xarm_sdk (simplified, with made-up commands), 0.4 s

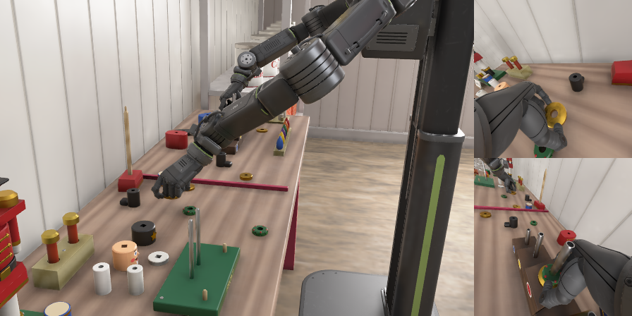R 499 -236 88, -25 27 -93, 77 64 -3, 22, tips 14 15 91, 14 63 92, 5 38 54, -9 36 48, -18 35 44. L 538 343 36, 24 -20 -95, -62 -78 1, 24, tips 13 -14 91, 14 -64 91, 6 -38 54, -9 -35 48, -18 -35 44. Base. Camera 196 1318 507, 17 -92 -34, -98 -19 1
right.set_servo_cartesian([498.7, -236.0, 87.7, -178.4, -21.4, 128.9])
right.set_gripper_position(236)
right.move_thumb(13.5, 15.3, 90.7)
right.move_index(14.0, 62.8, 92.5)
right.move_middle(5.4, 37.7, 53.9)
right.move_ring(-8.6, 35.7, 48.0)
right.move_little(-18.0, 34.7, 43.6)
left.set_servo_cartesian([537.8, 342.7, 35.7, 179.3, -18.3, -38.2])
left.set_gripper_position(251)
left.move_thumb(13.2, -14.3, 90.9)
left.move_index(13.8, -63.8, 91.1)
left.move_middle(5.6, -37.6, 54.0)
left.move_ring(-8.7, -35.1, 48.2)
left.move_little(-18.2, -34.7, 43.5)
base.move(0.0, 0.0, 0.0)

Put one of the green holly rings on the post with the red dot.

right.set_servo_cartesian([498.2, -236.1, 142.0, -178.4, -21.5, 128.9])
right.set_gripper_position(326)
right.move_thumb(12.0, 9.9, 90.2)
right.move_index(13.0, 69.0, 91.5)
right.move_middle(5.4, 37.2, 60.7)
right.move_ring(-8.6, 33.1, 52.7)
right.move_little(-18.1, 32.7, 48.7)
left.set_servo_cartesian([526.3, 229.3, 56.5, 177.1, -17.3, -53.4])
left.set_gripper_position(95)
left.move_thumb(13.4, -18.9, 89.8)
left.move_index(14.2, -60.3, 90.4)
left.move_middle(5.6, -37.7, 53.9)
left.move_ring(-8.9, -35.3, 48.2)
left.move_little(-17.8, -34.7, 43.4)
